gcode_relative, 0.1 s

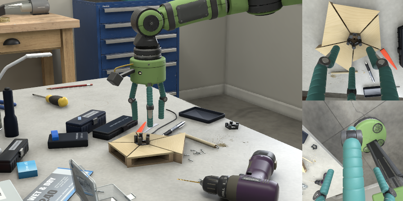R 408 67 1075, 0 0 -100, 0 -100 0, 102. L 401 652 847, 0 -1 -100, 82 58 0, 60. Camera -507 1159 1192, 84 -47 -28, -50 -87 -1

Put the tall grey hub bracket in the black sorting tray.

T2 G91 G1 X0.4 Y-0.2 Z-0.2
